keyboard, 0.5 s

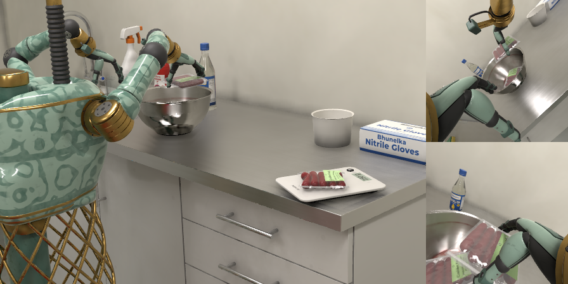R -104 413 2124, -7 93 36, 88 -12 47, 81, tips 12 -13 101, 18 93 102, 3 93 104. L -331 403 2083, 3 100 2, -75 3 -66, 81, tips 13 10 103, 18 -89 104, 3 -89 105. Camera 588, -1 28 96, 100 4 0

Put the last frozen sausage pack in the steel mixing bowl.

R> a36 f49 w47 i3 q10 x2
